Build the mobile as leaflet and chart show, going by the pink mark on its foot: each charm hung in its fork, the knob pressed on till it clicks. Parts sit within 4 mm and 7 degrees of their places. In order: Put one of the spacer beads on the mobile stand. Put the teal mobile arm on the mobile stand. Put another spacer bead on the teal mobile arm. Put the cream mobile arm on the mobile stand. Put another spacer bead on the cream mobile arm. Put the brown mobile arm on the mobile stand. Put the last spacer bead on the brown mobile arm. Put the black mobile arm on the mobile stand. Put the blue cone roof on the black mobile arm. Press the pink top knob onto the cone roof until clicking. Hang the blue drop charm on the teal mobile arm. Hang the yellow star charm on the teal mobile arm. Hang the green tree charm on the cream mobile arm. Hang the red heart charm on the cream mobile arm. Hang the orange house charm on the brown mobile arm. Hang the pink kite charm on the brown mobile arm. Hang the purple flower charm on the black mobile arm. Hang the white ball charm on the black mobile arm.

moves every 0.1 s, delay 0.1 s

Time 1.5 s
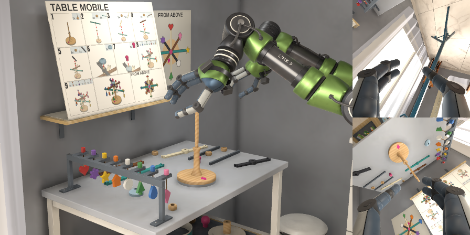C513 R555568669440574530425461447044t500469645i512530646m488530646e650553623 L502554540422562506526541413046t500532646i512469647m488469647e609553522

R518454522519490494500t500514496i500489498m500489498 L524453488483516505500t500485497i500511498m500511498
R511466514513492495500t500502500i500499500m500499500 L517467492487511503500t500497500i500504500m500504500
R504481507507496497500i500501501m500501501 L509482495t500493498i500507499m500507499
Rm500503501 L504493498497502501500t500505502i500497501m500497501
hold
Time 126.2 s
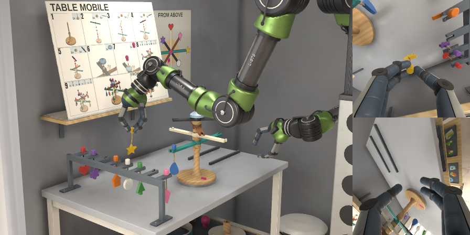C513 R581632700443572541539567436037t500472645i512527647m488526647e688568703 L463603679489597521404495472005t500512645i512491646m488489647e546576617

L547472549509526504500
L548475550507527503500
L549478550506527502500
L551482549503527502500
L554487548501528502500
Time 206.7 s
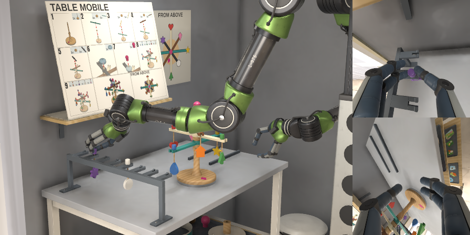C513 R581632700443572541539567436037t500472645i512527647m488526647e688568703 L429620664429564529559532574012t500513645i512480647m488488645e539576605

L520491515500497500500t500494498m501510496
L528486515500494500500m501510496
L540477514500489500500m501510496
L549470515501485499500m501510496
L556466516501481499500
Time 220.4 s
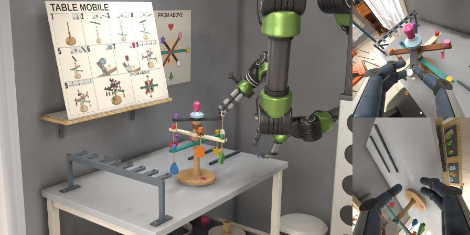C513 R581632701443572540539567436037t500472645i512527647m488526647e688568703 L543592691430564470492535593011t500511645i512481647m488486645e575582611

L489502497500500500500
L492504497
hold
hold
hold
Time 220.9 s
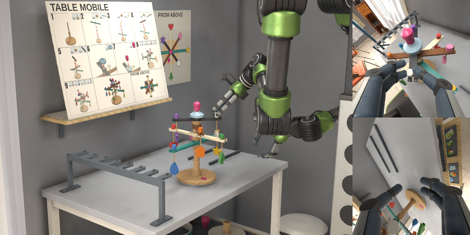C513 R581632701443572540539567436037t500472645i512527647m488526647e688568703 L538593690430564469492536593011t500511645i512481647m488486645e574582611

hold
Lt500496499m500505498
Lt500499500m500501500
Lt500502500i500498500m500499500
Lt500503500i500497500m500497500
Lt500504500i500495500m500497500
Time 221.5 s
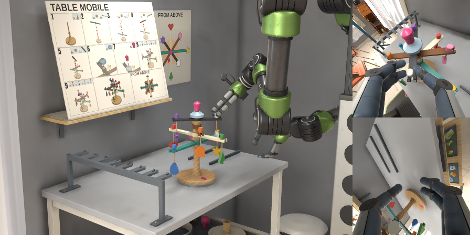C513 R581632701443572540539567436037t500472645i512527647m488526647e688568703 L538593690430564469492536593014t500513646i512480647m488484646e574582611

Lt500509500m500494500
Li500499500m500496501
Li500503500m500498501
Li500503500
hold
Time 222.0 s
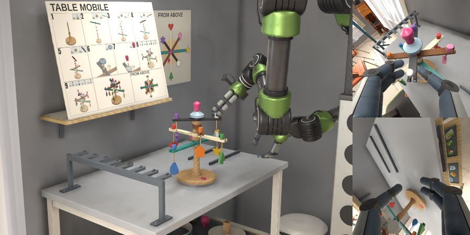C513 R581632701443572540539567436037t500472645i512527647m488526647e688568703 L538593690430564469492536593027t500522646i512478647m488479646e574582611

L501494500
L504485501
L513477503
L525475506
L541481509
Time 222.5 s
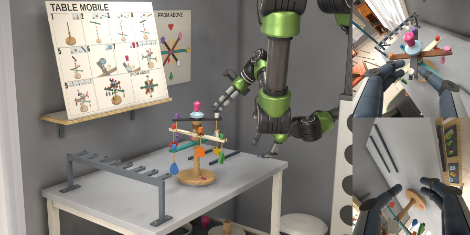C513 R581632701443572541539567436037t500472645i512527647m488526647e688568703 L542587692430564469492536593026t500522646i512479647m488479647e575581614

L556492510
L566501511
L569503511
L561503510
L549501507
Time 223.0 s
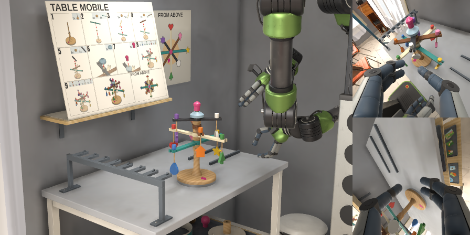C513 R581632701443572541539567436037t500472645i512527647m488526647e688568703 L566585696429564469492536593026t500522646i512479647m488479647e582579621

L532501504
L516500501
hold
hold
hold
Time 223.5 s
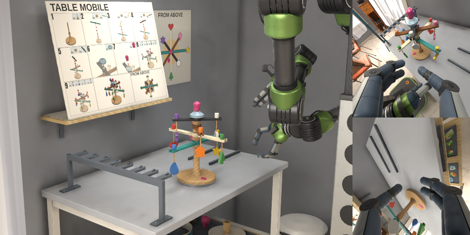C513 R581632700443572541539567436037t500472645i512527647m488526647e688568703 L577586698430564469492536593026t500522646i512479647m488479647e587577625

L493506490501502499500t500507500i500493500m500493500
L486514480503506499500
L477524465504510499500
L471530454506513499500
L467533447507514498500
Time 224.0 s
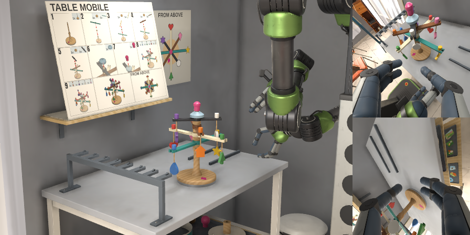C513 R581632701443572540539567436037t500472645i512527647m488526647e688568703 L572592691428566477500533595039t500529646i512473647m488473647e583580616

L467535444507515497500
L467535443507515497500
L467535445506515498500
L464534461505513498500
L462532480504510498500
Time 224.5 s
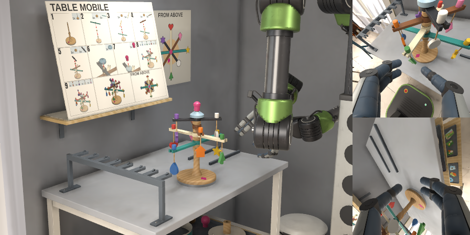C513 R581632700443572540539567436037t500472645i512527647m488526647e689568703 L557607668429570501523522595040t500529646i512472647m488472647e567582574

L465526500503506499500
L473518511
L484510512
hold
hold
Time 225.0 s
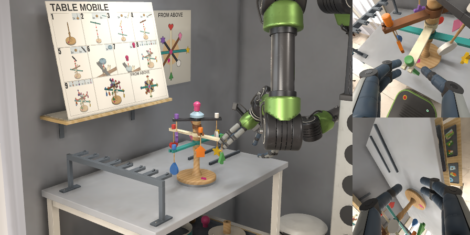C513 R581632701443572540539567436037t500472645i512527647m488526647e688568703 L544617668430571508530519594040t500529646i512472647m488472647e571579562

L500499500
hold
hold
hold
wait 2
L501500500
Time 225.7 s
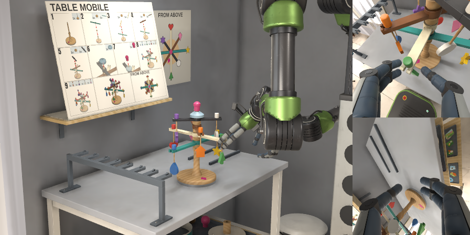C513 R581632700443572541539567436037t500472645i512527647m488526647e688568703 L544617669430571508530519594040t500529646i512472647m488472647e571579562

hold
hold
L500500500
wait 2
L501500501
L502500502
L503500502
L503500502
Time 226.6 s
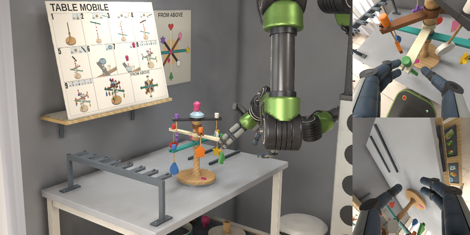C513 R581632700443572541539567436037t500472645i512527647m488526647e688568703 L545617669430571508530519594040t500529646i512472647m488472647e571579563

hold
hold
hold
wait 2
L501499495
L503498491
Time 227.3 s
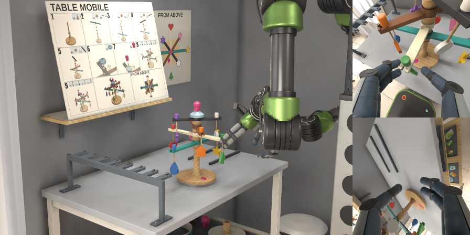C513 R581632700443572541539567436037t500472645i512527647m488526647e688568703 L546617670430571508530519594040t500529646i512472647m488472647e570580563

L508496485
L512492481
L513486475
L511480470
L508474466
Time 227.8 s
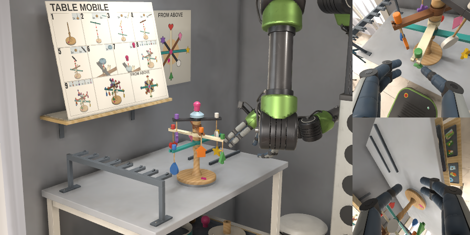C513 R581632700443572541539567436037t500472645i512527647m488526647e688568703 L550613662430571508530519593040t500529646i512472647m488472647e567577558

L505472465
L502474470
L501479476
L501488486
hold
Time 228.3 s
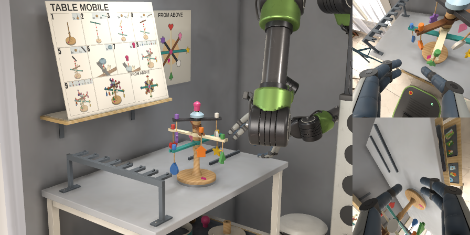C513 R581632700443572541539567436037t500472645i512527647m488526647e688568703 L551602648430571509530519594040t500529646i512472647m488472647e558571546

L500499499
L500499500
hold
hold
hold
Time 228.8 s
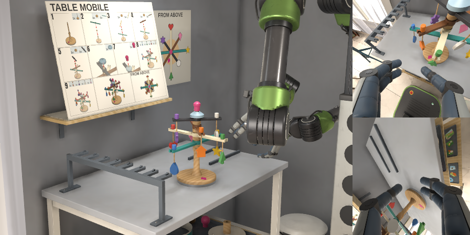C513 R581632700443572541539567436037t500472645i512527647m488526647e688568703 L551602648430571508530519594040t500529646i512472647m488472647e558571546

hold
hold
hold
hold
hold
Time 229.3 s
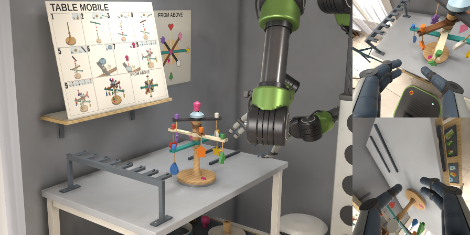C513 R581632700443572541539567436037t500472645i512527647m488526647e688568703 L551602648430571508530519594040t500529646i512472647m488472647e558571546

done
